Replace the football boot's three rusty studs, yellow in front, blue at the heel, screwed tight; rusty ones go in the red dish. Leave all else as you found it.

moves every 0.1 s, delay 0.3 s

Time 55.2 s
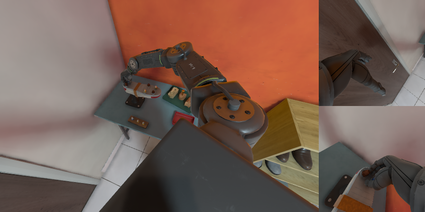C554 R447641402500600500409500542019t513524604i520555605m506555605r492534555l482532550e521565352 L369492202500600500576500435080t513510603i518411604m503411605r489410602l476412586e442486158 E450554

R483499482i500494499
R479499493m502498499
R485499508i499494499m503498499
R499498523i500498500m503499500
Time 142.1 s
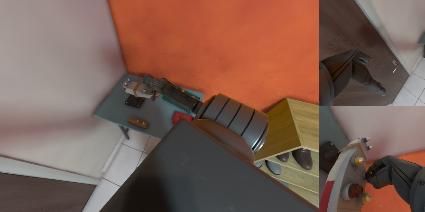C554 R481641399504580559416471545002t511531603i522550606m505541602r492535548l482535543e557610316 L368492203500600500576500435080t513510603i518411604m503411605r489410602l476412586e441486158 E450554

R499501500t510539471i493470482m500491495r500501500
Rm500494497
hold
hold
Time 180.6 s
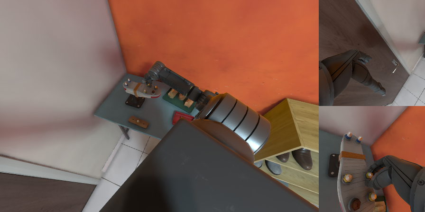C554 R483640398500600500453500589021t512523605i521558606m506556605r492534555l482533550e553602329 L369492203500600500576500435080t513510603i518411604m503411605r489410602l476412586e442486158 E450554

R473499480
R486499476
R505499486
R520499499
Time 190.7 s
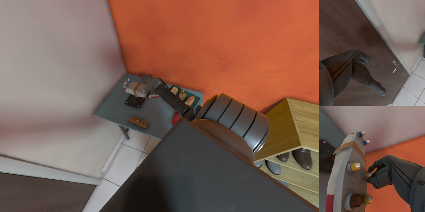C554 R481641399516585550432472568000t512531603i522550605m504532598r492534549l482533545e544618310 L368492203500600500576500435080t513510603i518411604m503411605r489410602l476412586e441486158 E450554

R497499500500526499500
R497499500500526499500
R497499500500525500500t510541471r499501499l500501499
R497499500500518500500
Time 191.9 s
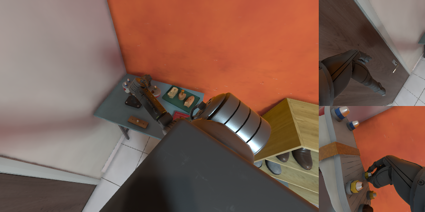C554 R482641398541585533481473594000t512533603i522550606m504532598r492536547l482535543e517621305 L368492203500600500576500435080t513510603i518411604m503411605r489410602l476412586e441486158 E450554

Rt502513495i498492498m500497498
Rt500499500i500501500m500501500
Ri499501499
Rt500499499i499502499m500502500
Rt500499499i500502499m500503500
Rt500496499i500505499m501510502r500499501l500499501
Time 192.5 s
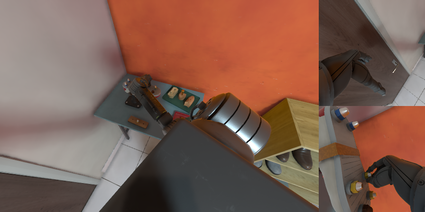C554 R481641398541585533481472594000t512531604i523552607m504532599r492536547l482535543e517621305 L368492203500600500576500435080t513510603i518411604m503411605r489410602l476412586e441486158 E450554

Rt500490500i499508499m500518505r500500503
Rt500488501i498506500m501520507r500499503l500498504
Ri498501500m501520506r500498504l500499503
Rt501498501m501518505r500498505l501499505
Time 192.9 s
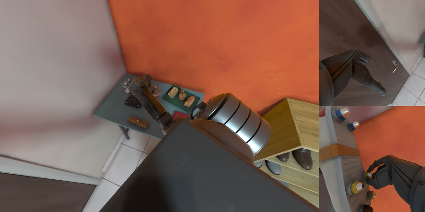C554 R481641398541585533481473594005t512528603i522555605m504535598r492536548l482535543e517621305 L368492203500600500576500435080t513510603i518411604m503411605r489410602l476412586e441486158 E450554

Rt501502500r500499504
R502498500t500503500m500502500r500500503l501499503
R502491500t500502500m500498500
R502483498r500500501l500500501
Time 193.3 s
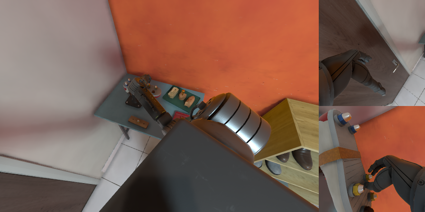C554 R481641398541585533481473594027t512518604i520558605m505559605r492534553l482533548e517620305 L368492203500600500576500435080t513510603i518411604m503411605r489410602l476412586e442486158 E450554

R505474491501499499500m500498500
R510470481501498497500
R517476469502497496500
R521486460503496495500
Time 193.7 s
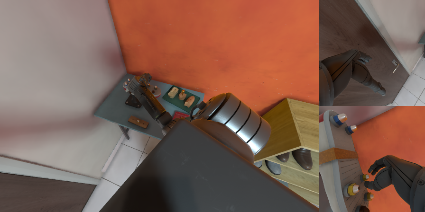C554 R481637398541585533481473594024t513521604i520558605m505558605r492534555l482533550e517620305 L369492203500600500576500435080t513510603i518411604m503411605r489410602l476412586e442486158 E450554

R520498462503497495500
R516504470502497495500
R510506483501499497500
R505504492
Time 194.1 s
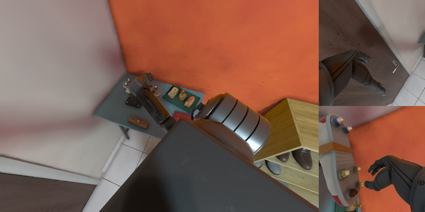C554 R486630388543582537476471593024t513521604i520558605m505558605r492534555l482533550e522623300 L369492203500600500576500435080t513510603i518411604m503411605r489410602l476412586e442486158 E450554

hold
hold
hold
hold
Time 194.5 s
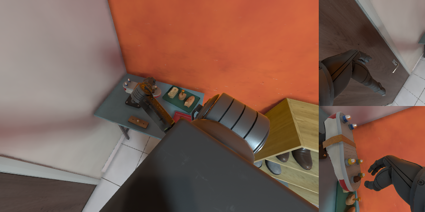C554 R489632383545580539473471592024t513521604i520558605m505558605r492534555l482533550e527625294 L368492203500600500576500435080t513510603i518411604m503411605r489410602l476412586e442486158 E450554

hold
hold
hold
hold
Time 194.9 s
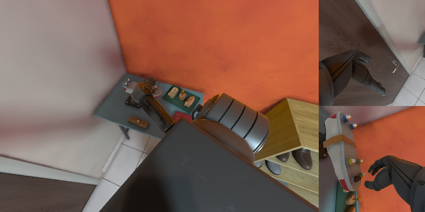C554 R489632382545580539474471592024t513521604i520558605m505558605r492534555l482533550e527625294 L368492203500600500576500435080t513510603i518411604m503411605r489410602l476412586e442486158 E450554

hold
R502500500
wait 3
R501507500
R502513500
R502518500
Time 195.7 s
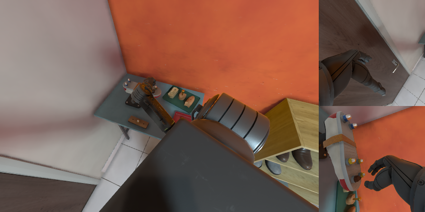C554 R489632383545580539474471592024t513521604i520558605m505558605r492534555l482533550e527625294 L368492203500600500576500435080t513510603i518411604m503411605r489410602l476412586e442486158 E450554

R502519500
R501518500
R501515500
R501510499
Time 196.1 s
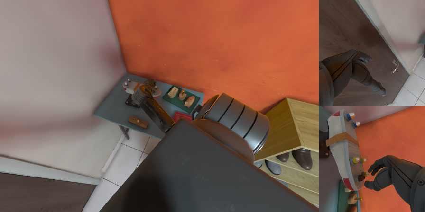C554 R489636383546580539474471592024t513521604i520558605m505558605r492534555l482533550e528625293 L368492203500600500576500435080t513510603i518411604m503411605r489410602l476412586e442486158 E450554

R501505499
hold
hold
R501500500t500502500i500498500m500497500
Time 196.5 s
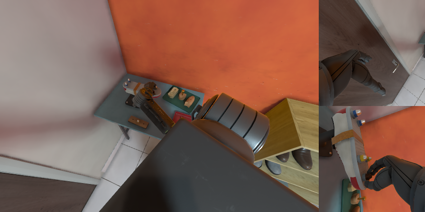C554 R489641383546580539474471592024t513521604i520558605m505558605r492534555l482533550e528625292 L368492203500600500576500435080t513510603i518411604m503411605r489410602l476412586e442486158 E450554

Rt500504500i500495500m500495500
Rm500495500
Rt500504500i500495500m500495500
Rt500499500i500495500m500495500
Ri500495500m500495500
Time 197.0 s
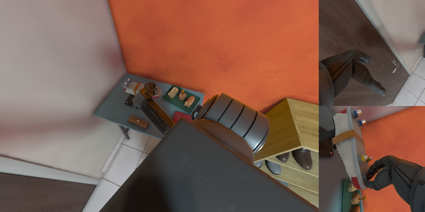C554 R489641383545580539474471592019t513523604i520555605m505554605r492534555l482533550e528625292 L368492203500600500576500435080t513510603i518411604m503411605r489410602l476412586e442486158 E450554

Ri500500499m500495500
Ri500501500m500494500
Rm500494499
Rt501509498i499495499m500495497
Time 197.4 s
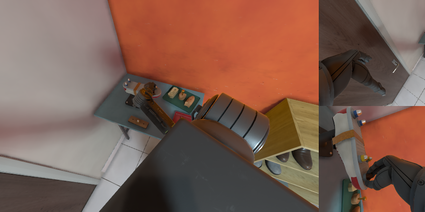C554 R489641383545580539474471592015t512522604i520551606m505549606r492534555l482533550e528625292 L368492203500600500576500435080t513510603i518411604m503411605r489410602l476412586e442486158 E450554

Rt503529489i497485494m499487491r500500498l500500498
Rt506542476i496477489m498479485
R500500499500499500500t508543472i496475487m498478485r500500497l501500498
R500500499501492500500i496474486m499484490l501501498
R499499499501484500500t511536475i495473485m499486491r500500498e531498505
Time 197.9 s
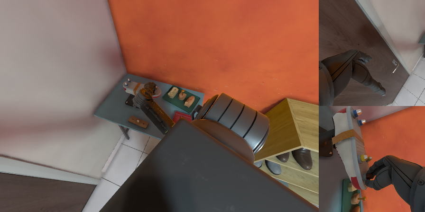C554 R489641383546580539474471592008t512526604i520551605m505545605r492534555l482533550e528625292 L368492203500600500576500435080t513510603i518411604m503411605r489410602l476412586e442486158 E450554

R499499499500478500500t511536475i495471485m499486490r500500498l500500498
R500499499500475500500m498485490r500500498l500500498
R499500498499474500500t510538474i494471484r500500498
R499500498500473500500i493470483m498486489r500500498l500500498
